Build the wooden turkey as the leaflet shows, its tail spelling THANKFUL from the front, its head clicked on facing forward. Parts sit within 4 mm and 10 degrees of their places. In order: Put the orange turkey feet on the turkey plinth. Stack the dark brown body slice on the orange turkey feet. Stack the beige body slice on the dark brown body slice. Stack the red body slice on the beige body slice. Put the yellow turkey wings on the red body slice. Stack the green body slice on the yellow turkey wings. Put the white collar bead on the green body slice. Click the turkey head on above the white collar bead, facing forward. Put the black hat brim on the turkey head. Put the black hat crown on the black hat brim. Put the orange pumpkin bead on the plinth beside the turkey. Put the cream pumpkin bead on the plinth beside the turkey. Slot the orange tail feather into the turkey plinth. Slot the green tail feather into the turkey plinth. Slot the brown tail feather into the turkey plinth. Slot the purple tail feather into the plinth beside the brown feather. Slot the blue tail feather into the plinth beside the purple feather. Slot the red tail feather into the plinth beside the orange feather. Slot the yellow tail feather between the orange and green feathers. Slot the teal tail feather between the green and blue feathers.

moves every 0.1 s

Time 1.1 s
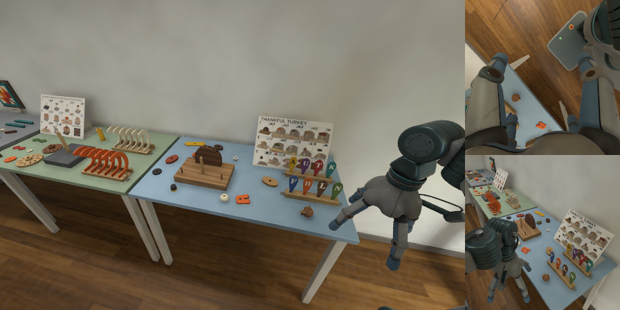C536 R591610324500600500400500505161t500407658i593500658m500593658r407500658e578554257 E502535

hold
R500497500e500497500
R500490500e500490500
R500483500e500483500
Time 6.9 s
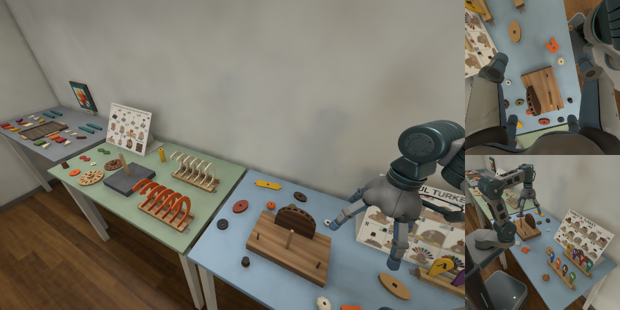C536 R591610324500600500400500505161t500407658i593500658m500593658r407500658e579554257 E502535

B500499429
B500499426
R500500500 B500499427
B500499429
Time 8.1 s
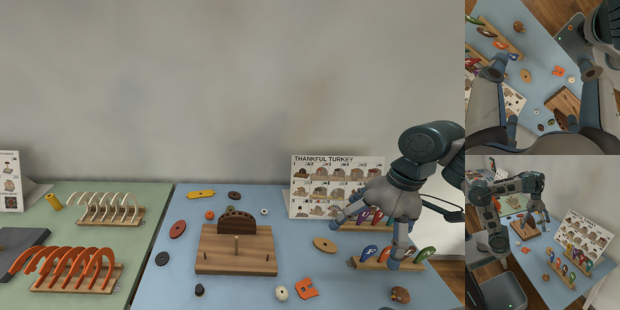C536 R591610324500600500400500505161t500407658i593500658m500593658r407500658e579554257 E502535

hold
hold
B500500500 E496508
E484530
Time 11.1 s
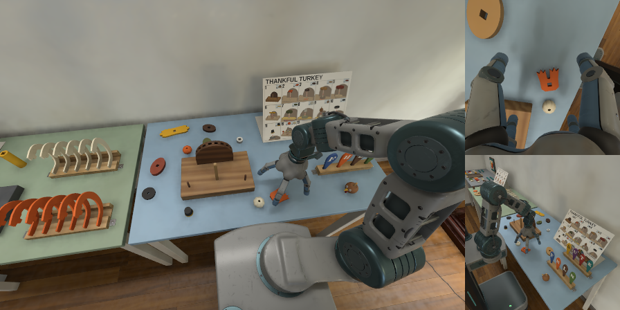C554 R550666336495600498459496409161t500407658i593500658m500593658r407500658e571551288 E493554

R504519490503488495500e492504500
R502510494502494497500
hold
R501500500500499500500
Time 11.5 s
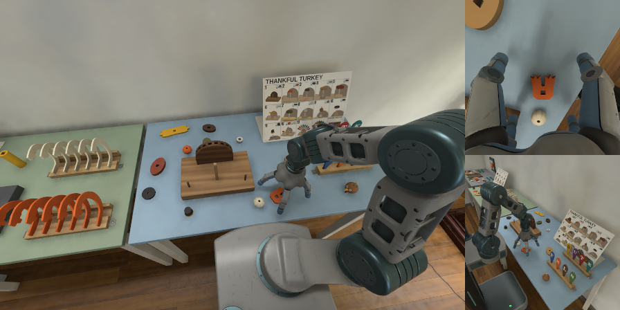C554 R551671333500600500470500405161t500407658i593500658m500593658r407500658e569552288 E493554

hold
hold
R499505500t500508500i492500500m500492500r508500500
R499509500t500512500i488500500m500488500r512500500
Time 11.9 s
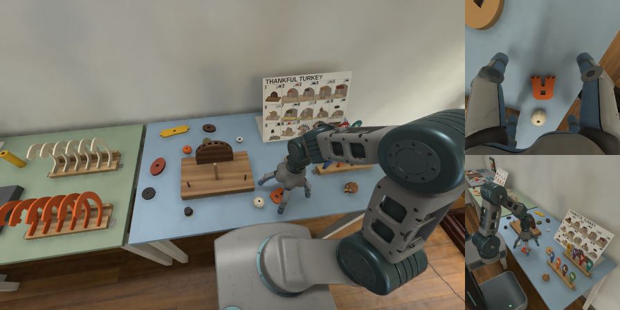C554 R551672333500600500470500404161t500408658i592500658m500592658r408500658e569552289 E493554

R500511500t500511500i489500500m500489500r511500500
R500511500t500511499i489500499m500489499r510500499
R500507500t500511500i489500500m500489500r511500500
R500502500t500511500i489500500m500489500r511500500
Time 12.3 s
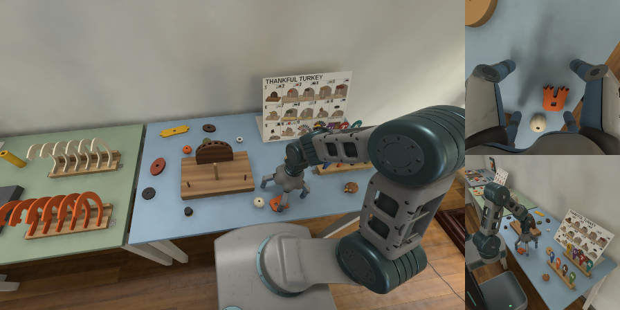C554 R551676333500600500470500405133t500425657i577500658m500577658r423500658e567553292 E493554

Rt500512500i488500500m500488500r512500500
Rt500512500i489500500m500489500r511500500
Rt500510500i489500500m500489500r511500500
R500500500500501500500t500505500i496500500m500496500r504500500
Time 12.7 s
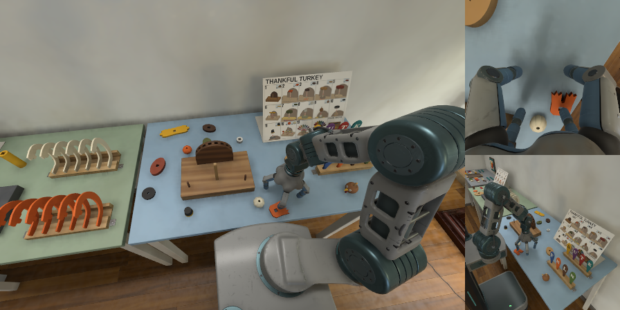C554 R551676333500600500470500405106t500439658i564500658m500564658r436500658e567553292 E493554

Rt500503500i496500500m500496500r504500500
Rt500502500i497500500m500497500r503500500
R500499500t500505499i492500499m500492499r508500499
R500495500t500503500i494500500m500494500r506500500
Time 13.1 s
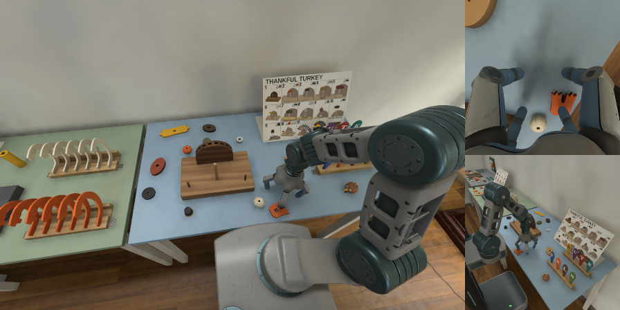C554 R551676333500600500469500405097t500443657i559500658m500559658r441500658e567553292 E493554

R500491500t500499500i499500500m500499500r501500500
R500489500t500495500i505500500m500505500r496500500
R500489500t500495500r495500500
R500493500
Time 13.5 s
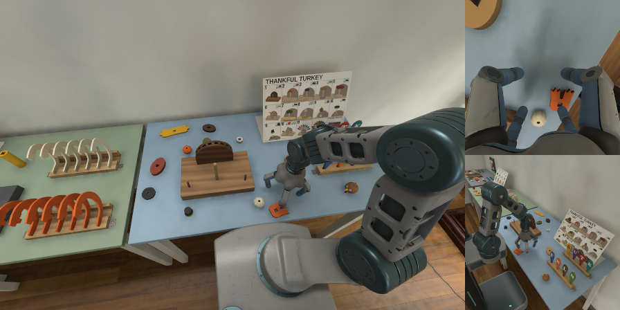C554 R551671333500600500469500405100t500440657i559500657m500559657r441500657e569552289 E493554

hold
hold
hold
B496500500
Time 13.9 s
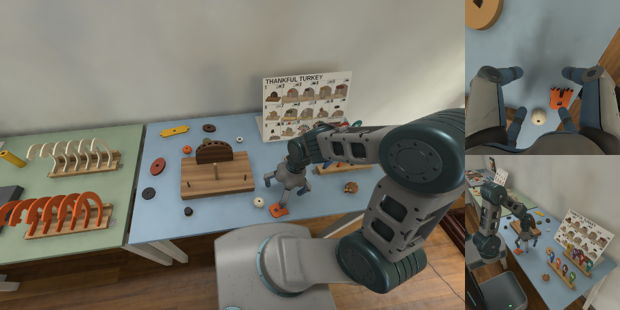C554 R551671333500600500469500405103t500439657i561500657m500561657r439500657e569551289 E493554

B484500500
B472500499
B468500498
B476500497
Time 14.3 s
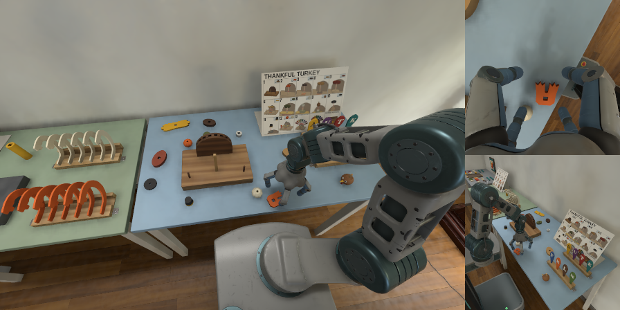C554 R551671333500600500469500405103t500439657i561500657m500561657r439500657e569551291 E493554

hold
hold
hold
hold
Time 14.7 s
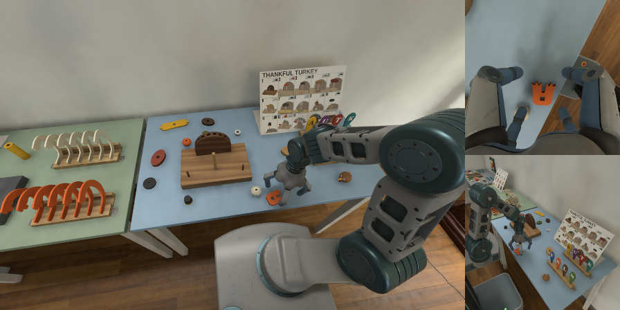C554 R551671333500600500469500405103t500439657i561500657m500561657r439500657e569551289 E493554

hold
hold
hold
hold
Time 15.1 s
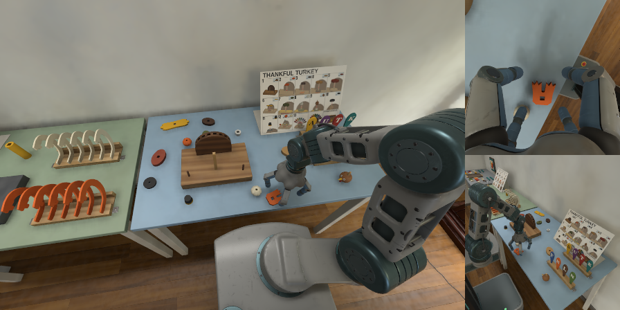C554 R551671333500600500469500405103t500439657i561500657m500561657r439500657e569551289 E493554

R499503499500502500500t500501500i498500500m500498500r502500500
R498506498500503500500t500508499i488500499m500488499r512500499
R497508497500504500500t500503500i497500500m500497500r503500500
R496509497500505500500t500510499i485500498m500485498r515500498
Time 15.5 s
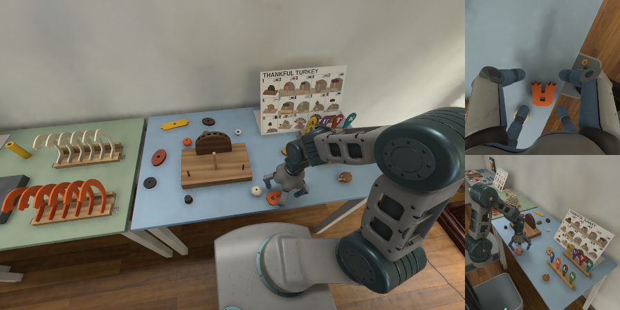C554 R550673332500600500465500406092t500444657i555500657m500555657r446500657e568552290 E493554

R496509496500505500500t500498500i503500500m500503500r497500500
R497507497500504500500
R499503498500503500500t500495501
Ri504500501m500504501
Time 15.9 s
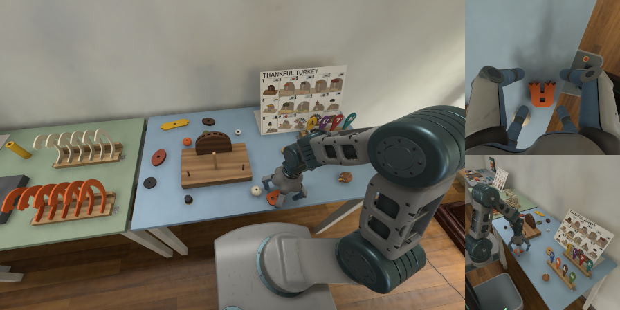C554 R549676331500600500460500408095t500442657i556500657m500556657r444500657e567553291 E493554

hold
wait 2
R500504501
R500508501
R500512501500499500500
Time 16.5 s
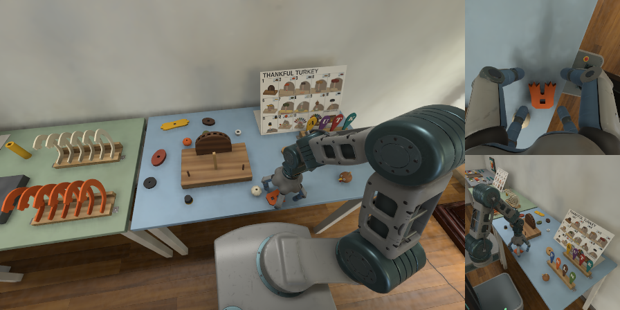C554 R549677331500600500460500408097t500442658i558500658m500558658r443500657e566553293 E493554

R501513500
R500510500
R500505500t500504500i496500500m500496500r503500501
R498502499i493500499m500493499r507500499
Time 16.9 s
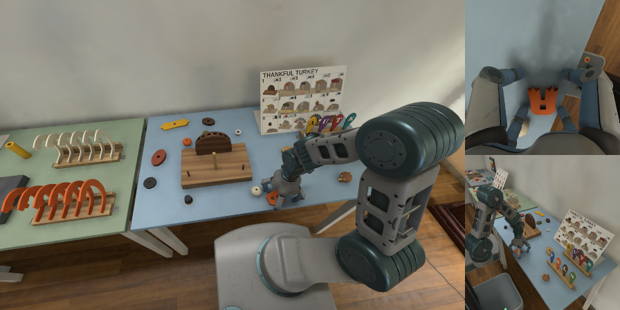C554 R549681331500600500460500408096t500442658i557500658m500557658r444500657e565555296 E493554

R497501498t500510499i485500498m500485498r515500498
R496501498t500516497i476500495m500476495r525500495
R496501498t500520496i474500494m500474494r526500494
R496501498
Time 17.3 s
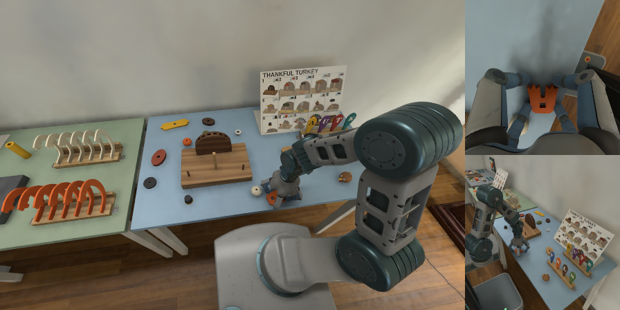C554 R548682330500600500460500408069t500459655i536500654m500546656r455500656e564555296 E493554

R496501498t500494503i512500504m500501502r497500502
Ri516500504m500502502r496500502
Rt500489503i518500504
Ri508500501m500501501r498500501
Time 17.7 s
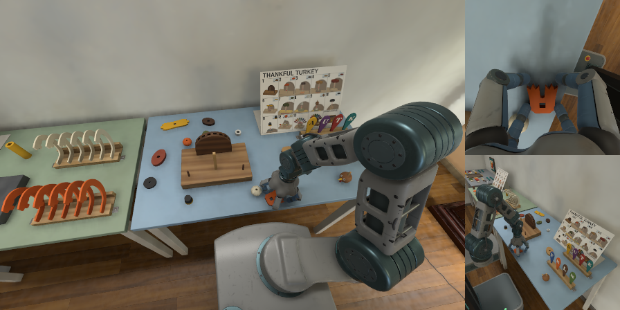C554 R547681330500600500460500408074t500455657i548500658m500548658r452500658e564555296 E493554

Ri501500500
R500500500i497500499
Rt500498500
Rt500499500i498500500
Rt500501500m500499500r501500500
hold
Rt500496500i505500500m500504499r496500500
Rm500505499r495500500
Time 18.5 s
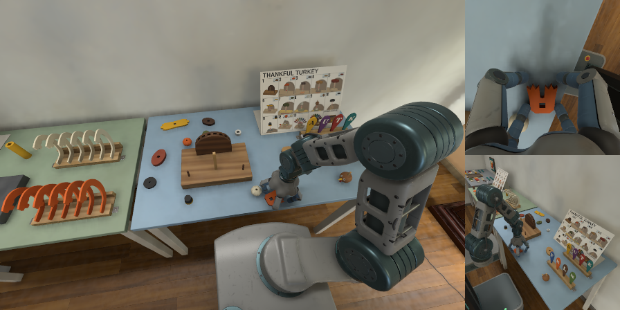C554 R547681330500600500460500408079t500451658i548500658m500549658r451500658e564555296 E493554

Rm500505499
Rm500502500r496500500
hold
R499501500m500499500r498500499
R497501500501499500500
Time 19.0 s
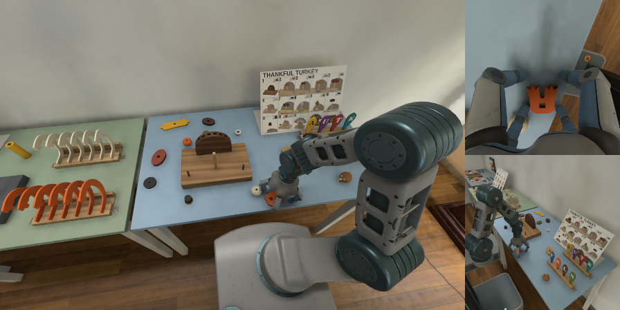C554 R547681330500600500460500408087t500447658i552500657m500553657r447500658e564555296 E493554

R496501499
R497501499r501500500
hold
hold
Rt500505500i495500500m500495500r505500500
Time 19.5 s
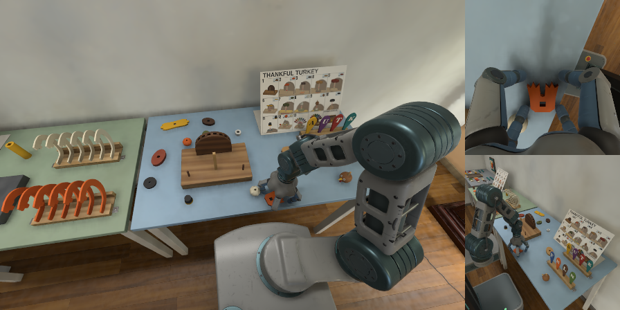C554 R546681330500600500461500408086t500447658i553500657m500552657r447500657e563555296 E493554

hold
Rt500505500r505500500
Rt500505500i495500500m500495500r505500500
Rt500505500i495500500r505500500
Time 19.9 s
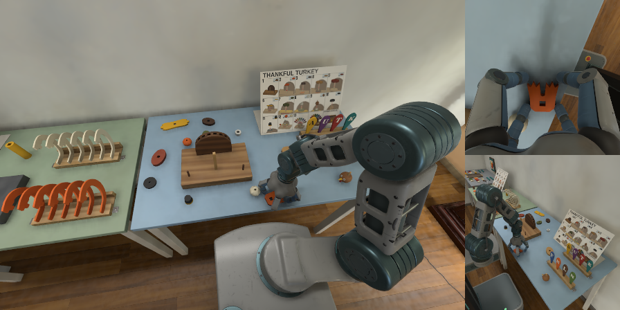C554 R546681330500600500461500408076t500453658i548500657m500548657r452500657e563555296 E493554

Rt500505500i495500500m500501500r499500500
Rt500506500i495500500m500501500
Rt500506500i495500500
Rt500506500i495500500
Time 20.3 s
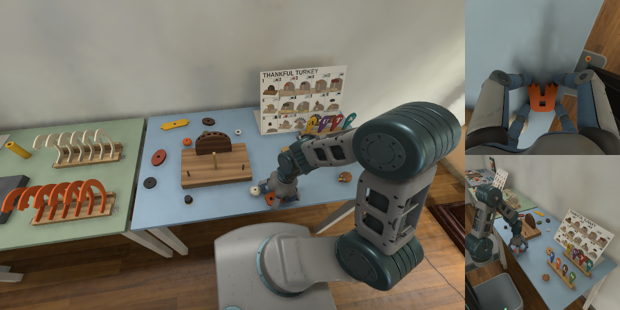C554 R546681330500600501461501408071t500459658i543500657m500549657r450500657e563555296 E493554

Rt500506500i495500500
Rt500506500i495500500
Rt500506500i495500500
Rt500506500i495500500
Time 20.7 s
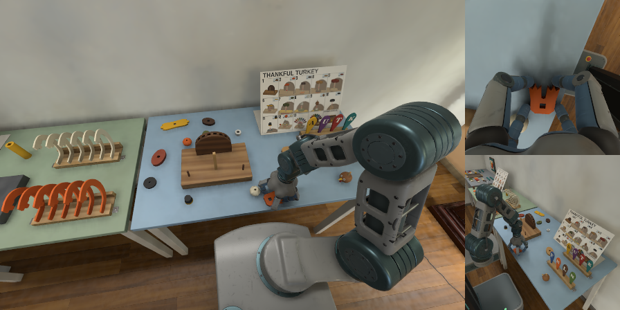C554 R546681330500600501461501408066t500465658i537500657m500549657r450500657e563555296 E493554

Rt500506499i495500500
Rt500501499i495500500
Ri495500500
Rt500499500i495500500
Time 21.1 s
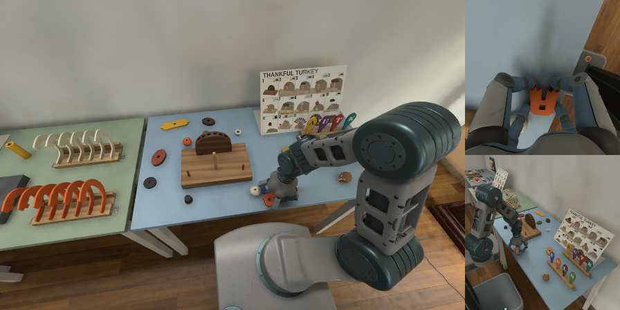C554 R546681330500600501461501408063t500467657i532500657m500549657r450500657e563555296 E493554

Rt500499500i495500500
Ri495500500
Ri495500500
Ri495500500
Ri499500499m500499500r501500500
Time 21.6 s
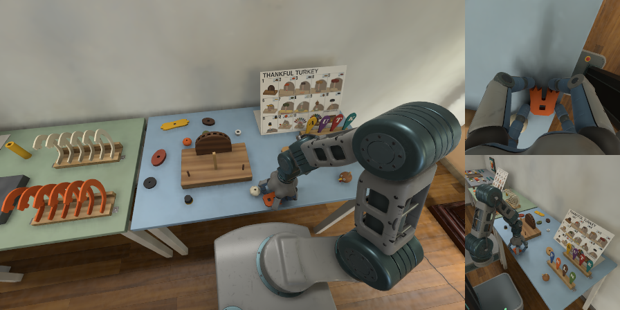C554 R546681330501600500461501408064t500467657i528500658m500549657r450500657e563555296 E493554

Rt500506498i490500496m500488498r511500498
Rt500512495i482500491m500479495r521500495
Rt500515494i477500489m500474493r526500493
Rt500511496i482500491m500474493
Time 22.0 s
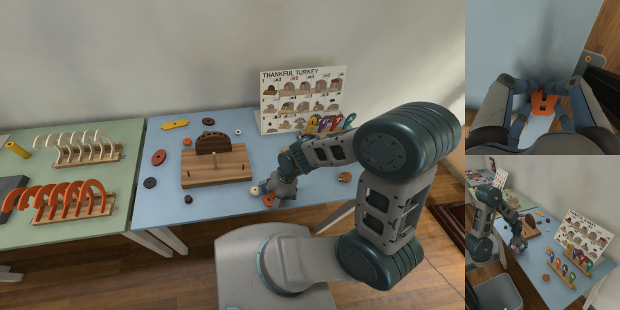C554 R546681330500600501461501408050t500478653i518500653m500546657r458500656e563555296 E493554

Rt500505498i489500495m500473492
Rt500503499i490500495m500478494r515500496
Ri489500494m500477493r516500495
Rm500478494
hold
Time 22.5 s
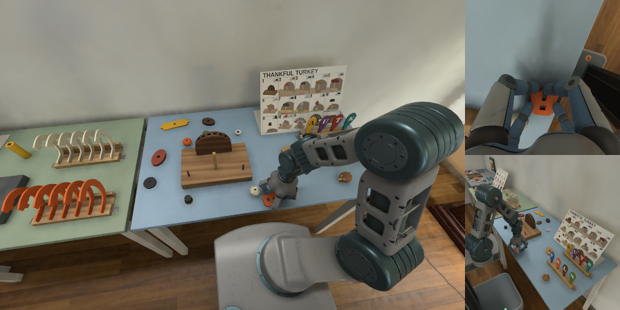C554 R546681330499600500461500408045t500479653i516500653m500542655r460500655e564555296 E493554

hold
R500502500500500499500
R500499500
R499494501
R499488503t500503499
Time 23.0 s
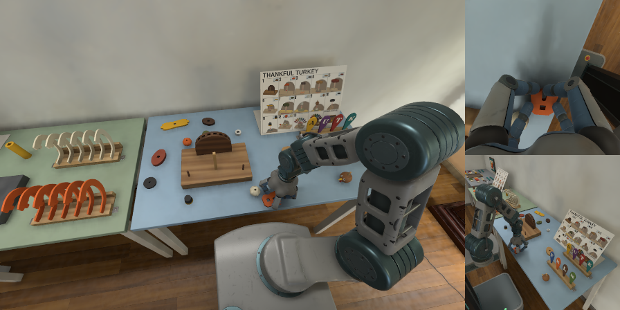C554 R546680330500600500461500408043t500480652i514500652m500542656r460500655e564554295 E493554

R499485505
R499485506
R499489506
R500493504i497500498
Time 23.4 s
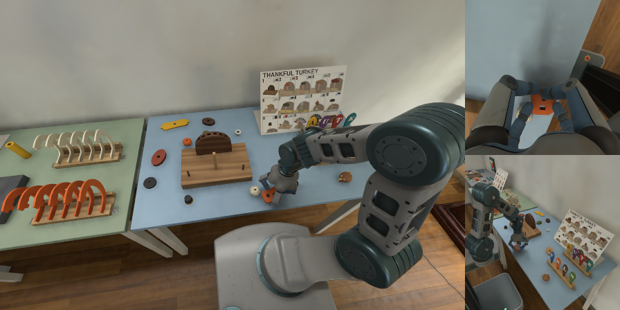C554 R545674332500600500461500408042t500481652i507500648m500542656r460500655e566552292 E493554

R500497502
Rt500501499i501500501
R500500500
hold
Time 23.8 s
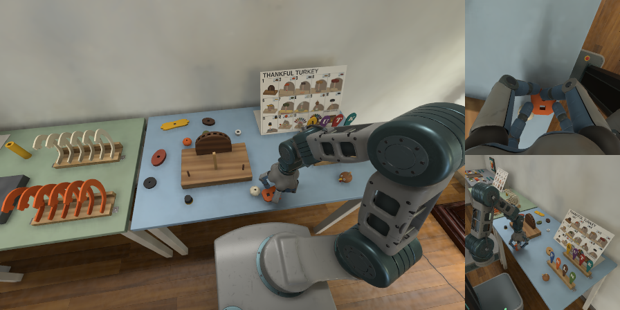C554 R546673333500600500461500408042t500481652i507500648m500542656r460500655e566552292 E493554

hold
R498497500500502500500
R495493501500506500500
R490487502500510500500
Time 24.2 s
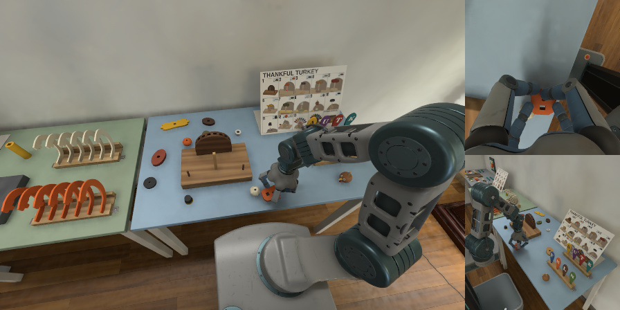C554 R545672333500600500458500409042t500481652i507500648m500542656r460500655e566552291 E493554

R486483503500514501500
R482482504500517501500
R480482505500518500500
R479482505500518500500
